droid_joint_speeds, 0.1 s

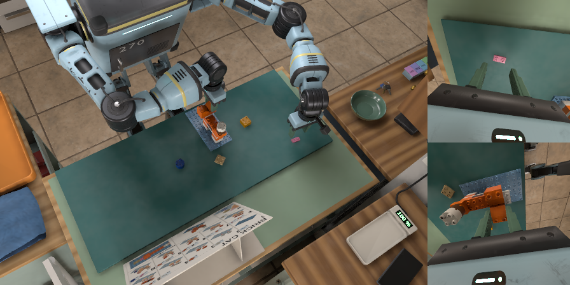R joints 105 -3 -87 93 -98 93 5, 377 111 936, -1 2 -100, -100 -1 1, 30. L joints 100 43 -85 67 -97 84 -163, 600 357 869, -1 1 -100, -13 -99 -1, 49. Torso joints 438. Base. Camera 981 -294 2019, -38 27 -88, 51 86 4

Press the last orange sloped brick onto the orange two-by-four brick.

[0.00, 0.01, 0.00, 0.03, 0.00, 0.00, 0.02, 0.83, -0.01, 0.00, 0.00, -0.01, 0.00, 0.00, -0.01, 0.56, 0.001, 0.000, 0.000, 0.00]
